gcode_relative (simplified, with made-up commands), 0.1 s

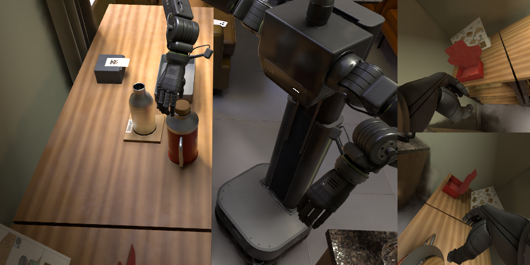R 472 -85 303, 0 0 -100, 79 61 0, 66, tips 13 0 105, 18 79 106, 3 79 105, -10 80 102, -23 80 90. L 407 373 320, 0 0 -100, -100 0 0, 24, tips 13 -25 103, 18 -60 104, 3 -64 104, -10 -68 102, -23 -69 92. Base. Camera 823 534 964, -38 -55 -74, -83 56 2

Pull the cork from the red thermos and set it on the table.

T1 G91 G1 X-9.0 Y-8.4 Z-5.7 A0.0 B0.0 C2.4 S67.7
T2 G91 G1 X0.0 Y0.0 Z0.0 A0.0 B0.0 C0.0 S41.8
T2 M100 (thumb) 0.1 1.5 -0.3
